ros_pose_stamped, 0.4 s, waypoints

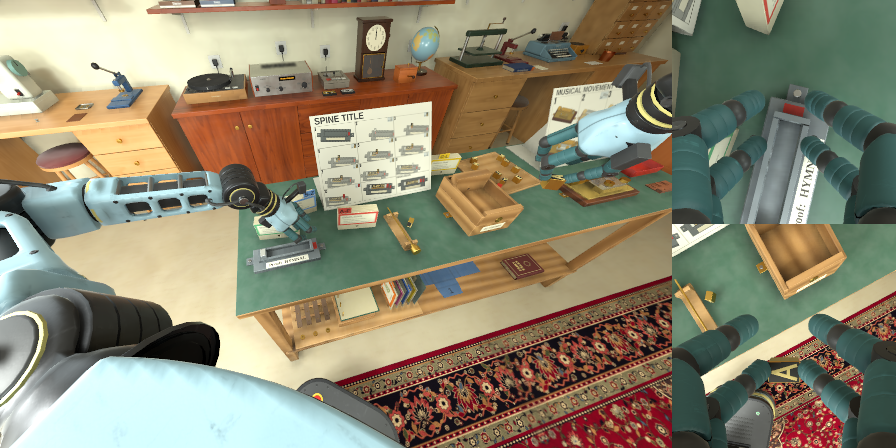R 596 -187 332, 46 9 -88, 19 -98 0, 32, tips 19 -24 131, 19 24 131, -19 18 131, -19 -17 131. L 446 274 99, 42 -31 -85, -61 -79 -1, 25, tips 19 21 131, 19 -20 131, -19 -21 131, -19 20 131. Base. Head 24 49. Camera 124 33 568, 59 27 -76, 41 -91 0
right_pose: {position: {x: 0.5957, y: -0.1875, z: 0.3323}, orientation: {x: -0.965, y: -0.094, z: -0.242, w: 0.021}}
right_gripper: {position: 0.0324}
right_thumb: {thumb_x: 0.0186, thumb_y: -0.0245, thumb_z: 0.1312}
right_index: {index_x: 0.0186, index_y: 0.0241, index_z: 0.1312}
right_middle: {middle_x: -0.0186, middle_y: 0.0176, middle_z: 0.1310}
right_ring: {ring_x: -0.0186, ring_y: -0.0174, ring_z: 0.1310}
left_pose: {position: {x: 0.4457, y: 0.2741, z: 0.0992}, orientation: {x: 0.911, y: -0.311, z: 0.259, w: 0.084}}
left_gripper: {position: 0.0255}
left_thumb: {thumb_x: 0.0186, thumb_y: 0.0213, thumb_z: 0.1313}
left_index: {index_x: 0.0186, index_y: -0.0204, index_z: 0.1310}
left_middle: {middle_x: -0.0186, middle_y: -0.0205, middle_z: 0.1308}
left_ring: {ring_x: -0.0186, ring_y: 0.0204, ring_z: 0.1308}
base: {forward: 0.0000, left: 0.0000, turn_left: 0.000}
head: {pan: 0.427, tilt: 0.857}

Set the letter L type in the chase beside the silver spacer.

right_pose: {position: {x: 0.5953, y: -0.1879, z: 0.3327}, orientation: {x: -0.966, y: -0.094, z: -0.242, w: 0.023}}
right_gripper: {position: 0.0325}
right_thumb: {thumb_x: 0.0186, thumb_y: -0.0247, thumb_z: 0.1311}
right_index: {index_x: 0.0186, index_y: 0.0243, index_z: 0.1303}
right_middle: {middle_x: -0.0186, middle_y: 0.0030, middle_z: 0.1259}
right_ring: {ring_x: -0.0186, ring_y: -0.0028, ring_z: 0.1259}
left_pose: {position: {x: 0.5330, y: 0.1720, z: 0.1154}, orientation: {x: 0.928, y: -0.189, z: 0.315, w: 0.060}}
left_gripper: {position: 0.0258}
left_thumb: {thumb_x: 0.0186, thumb_y: 0.0214, thumb_z: 0.1313}
left_index: {index_x: 0.0186, index_y: -0.0214, index_z: 0.1312}
left_middle: {middle_x: -0.0186, middle_y: -0.0207, middle_z: 0.1310}
left_ring: {ring_x: -0.0186, ring_y: 0.0210, ring_z: 0.1310}
base: {forward: -0.0001, left: 0.0001, turn_left: 0.000}
head: {pan: 0.426, tilt: 0.857}
